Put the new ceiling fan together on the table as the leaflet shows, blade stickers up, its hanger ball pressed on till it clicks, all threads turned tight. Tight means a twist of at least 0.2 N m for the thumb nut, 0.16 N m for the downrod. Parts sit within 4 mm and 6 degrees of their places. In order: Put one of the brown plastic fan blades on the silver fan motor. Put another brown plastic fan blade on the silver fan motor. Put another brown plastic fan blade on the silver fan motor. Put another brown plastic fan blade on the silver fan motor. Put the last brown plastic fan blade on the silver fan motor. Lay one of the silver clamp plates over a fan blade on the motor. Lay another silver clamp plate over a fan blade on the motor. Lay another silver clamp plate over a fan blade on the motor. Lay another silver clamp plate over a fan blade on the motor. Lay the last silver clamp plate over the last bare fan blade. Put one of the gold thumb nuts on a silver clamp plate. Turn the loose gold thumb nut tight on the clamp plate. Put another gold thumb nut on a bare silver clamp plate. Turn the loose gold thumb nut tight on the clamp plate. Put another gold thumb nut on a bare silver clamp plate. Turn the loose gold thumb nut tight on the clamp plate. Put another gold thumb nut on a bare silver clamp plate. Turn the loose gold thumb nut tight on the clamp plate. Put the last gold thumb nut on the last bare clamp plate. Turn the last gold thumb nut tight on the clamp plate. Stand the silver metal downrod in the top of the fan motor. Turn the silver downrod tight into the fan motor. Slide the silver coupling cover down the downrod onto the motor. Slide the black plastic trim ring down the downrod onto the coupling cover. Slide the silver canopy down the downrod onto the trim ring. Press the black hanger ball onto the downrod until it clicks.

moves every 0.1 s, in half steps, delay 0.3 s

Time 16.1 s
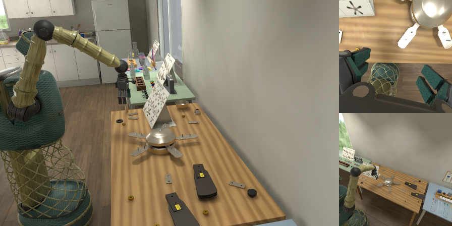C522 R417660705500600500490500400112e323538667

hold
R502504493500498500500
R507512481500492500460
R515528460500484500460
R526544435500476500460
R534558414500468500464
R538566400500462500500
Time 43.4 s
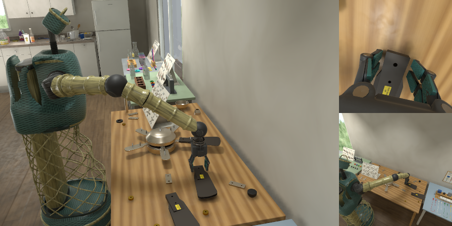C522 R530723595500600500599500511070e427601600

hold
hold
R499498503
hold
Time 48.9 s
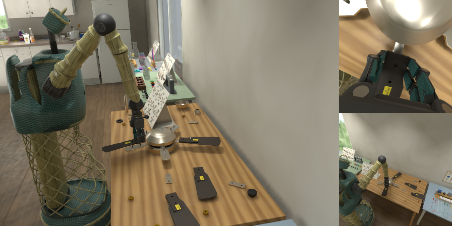C522 R442706655501600500544500410053e412532645

R498510501
R501510502
R501510502
R498510501
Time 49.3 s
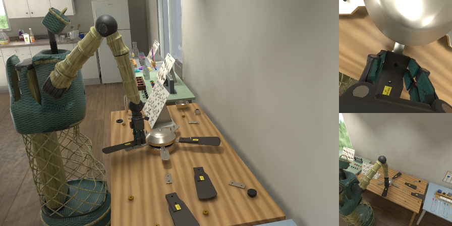C522 R442708655501600500544500410053e414534646

R500510500
R500510500
R498510501
R499508503
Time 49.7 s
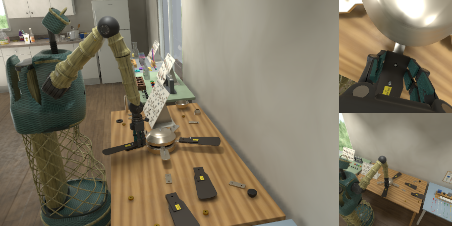C522 R442711655501600500544500410053e416536647

R501508502
R500510500
R500498500
hold
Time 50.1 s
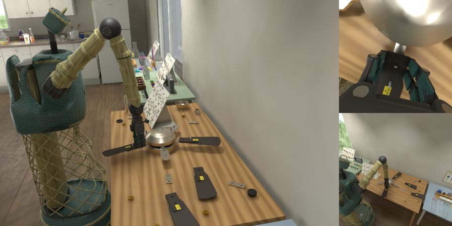C522 R442713655500600500544500410053e418538649

hold
hold
hold
hold
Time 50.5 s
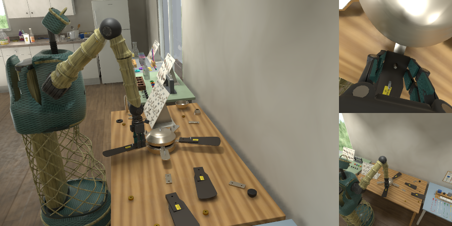C522 R442713655500600500544500410053e418538649

R500500500500500500513
hold
hold
hold
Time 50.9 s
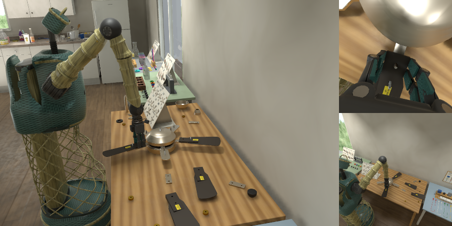C522 R442714655500600500544500410053e418538649

hold
hold
R501486502
R502468499500498500500
R510444493500494500500
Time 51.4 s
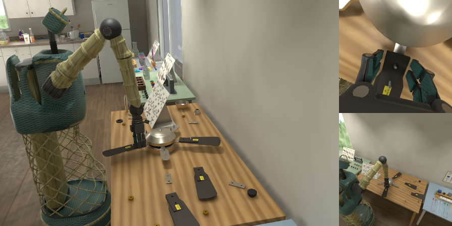C522 R442714655500600500544500410067e418538649

R524428482500490500503
R554432464500480500500
R579452446500468500500
R598478431500462500500
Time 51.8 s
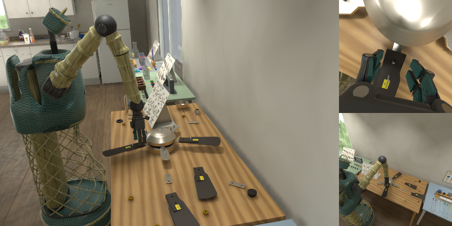C522 R444705654501600500547500412067e413533645

R603496428500460500500
R606506429498458501500
R604510431498458501500
R604516430499458498500e516584426
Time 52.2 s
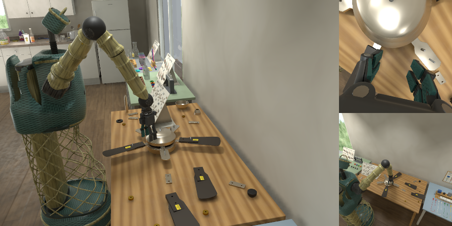C522 R461696642501600501566500425070e404534622

R604518430499458498500e519586435
R604518430499460498500
R604520430499460498500
R602528432499460498500
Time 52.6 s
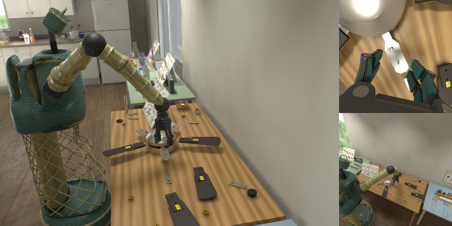C522 R484699627500600501587501450070e406550603

R600534433497460497500
R598540433497460497500
R594538439499462498500
R579532450499468498500
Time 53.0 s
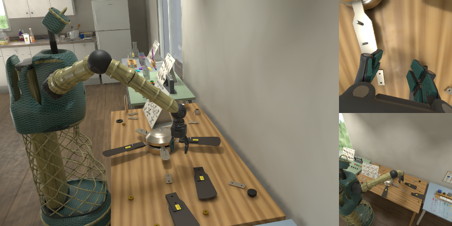C522 R506703612499600501598501478070e412569595

R563526461499474496500
R543518476499482496500
R526512488499490496500
R511506496
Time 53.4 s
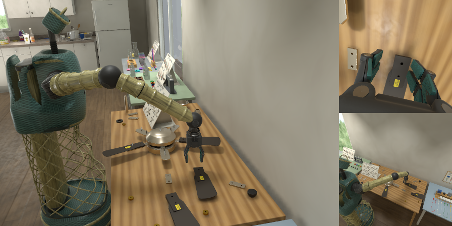C522 R525711598498600501600502504070e422589596

hold
hold
R499498503
hold
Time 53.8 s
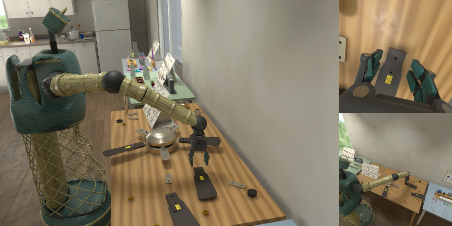C522 R530713595500600501599500511070e425596598

hold
R500510500
R500522500
R501540502
R501548502e509534503
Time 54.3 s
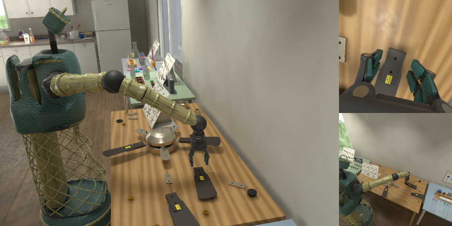C522 R529713596500600500599500511070e425595598

R498542501498500501500e509532503
R498528501
R499512503
hold
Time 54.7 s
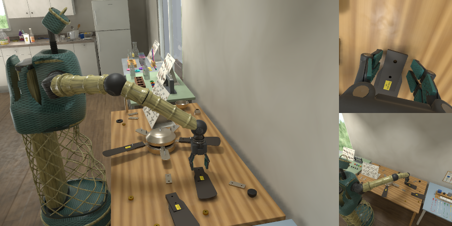C522 R530721596500600500599500511070e427601599

hold
R498498501500500500473
hold
hold
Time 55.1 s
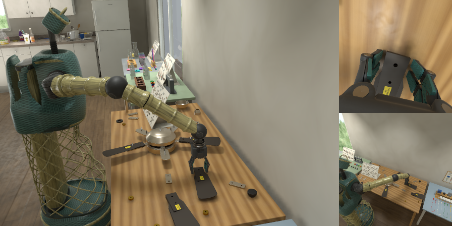C522 R530725595500600500599500510070e428603600

hold
hold
hold
hold
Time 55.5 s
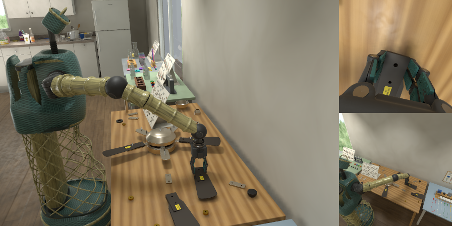C522 R529725595500600500599500510053e428603600

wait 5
R499484503
R498466507500502500500
R488446523500512500500
R475434541500524500500
R462430571500542500500
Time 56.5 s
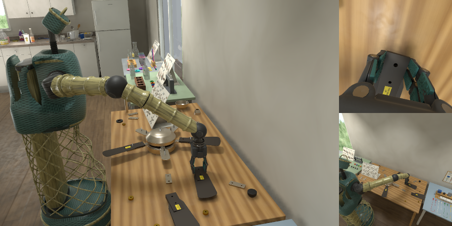C522 R529723596500600500599500510053e427603599

R448436594500556500500
R443440606499562503500e485402532
R441442607499562503500e486404542
R440444609501564502500e488402556
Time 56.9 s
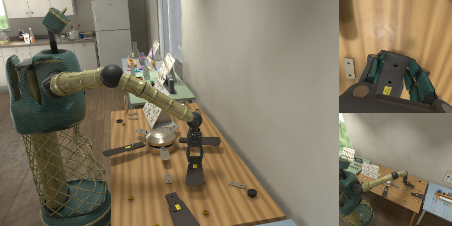C522 R523710607501600501599499486053e424588599

R440446609501564502500
R440450609501564502500
R439454612501566502500
R439456612501566502500
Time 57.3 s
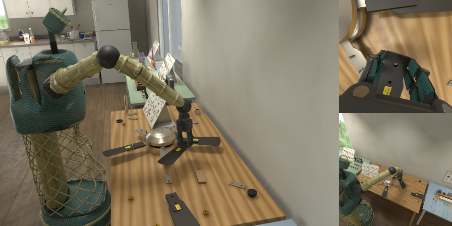C522 R511699629501600500581499442053e420566608

R439458612501566502500
R437466614501568504500
R436478617501568504500e489440617
R436492617499568503500e490452627
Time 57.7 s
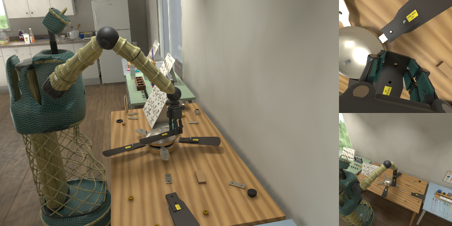C522 R498689653501600500544500410053e418546627

R436506617501568502500
R436516617501570502500
R437522614501568502500
R437532612501566502500
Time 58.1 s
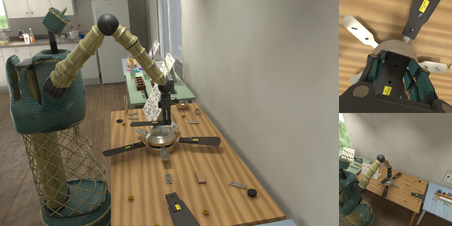C522 R484686677501600500494500400053e415533653

R442540602501560502500
R457550576503546501500
R472558551503530501500
R484548528503516501500
